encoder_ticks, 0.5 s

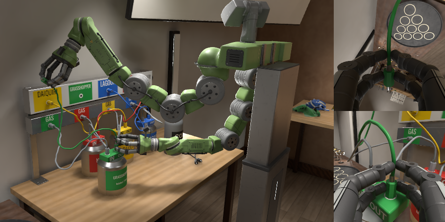R joints -62 6 12 81 -70 -21 164, 446 342 221, 71 70 7, 70 -71 10, 0, tips 19 1 143, 18 16 150, -18 16 147, -18 -11 145. L joints 30 57 48 38 90 149 87, 549 595 522, 13 59 -80, -94 -19 -29, 2, tips 18 8 147, 18 -11 147, -18 -14 145, -18 14 145. Torso joints 706. Base. Camera -502 1256 767, 57 -77 -28, -80 -60 4
1337,2117,2181,2965,1246,1808,3910,0,19,1,143,18,16,150,-18,16,147,-18,-11,145,2389,2698,2598,2475,3073,3744,3034,2,18,8,147,18,-11,147,-18,-14,145,-18,14,145,706,0,0,2048

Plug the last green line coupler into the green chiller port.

1339,2095,2223,2951,1338,1800,3827,0,18,29,122,18,-39,103,-18,-33,110,-18,32,112,2390,2706,2590,2473,3077,3742,3037,0,18,-12,138,18,16,134,-18,5,136,-18,-6,137,704,0,0,2048
